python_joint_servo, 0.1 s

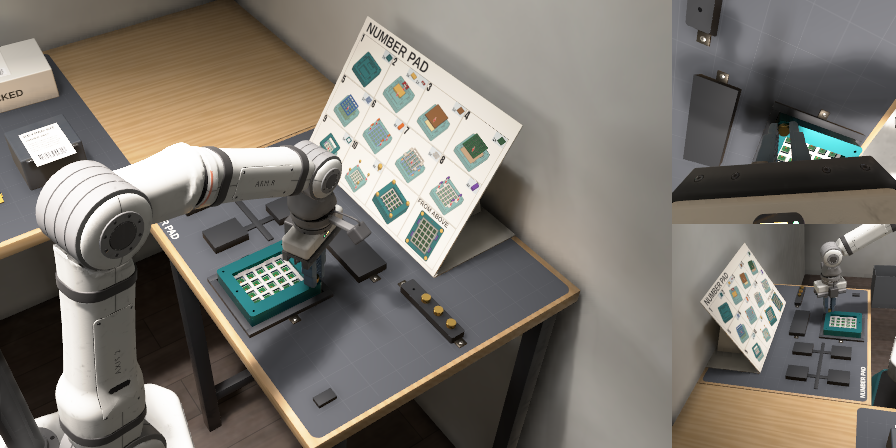R joints -26 5 114 0 61 78, 428 183 47, -1 0 -100, -79 -62 1, 14. Torso joints 252. Camera 134 -634 985, 27 67 -69, 93 -38 0
arm.servo_j([-0.461, 0.083, 1.997, 0.000, 1.070, 1.369])
arm.gripper.move(0.014)
torso.move(0.252)

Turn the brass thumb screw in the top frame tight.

arm.servo_j([-0.462, 0.082, 1.998, -0.005, 1.064, 1.869])
arm.gripper.move(0.007)
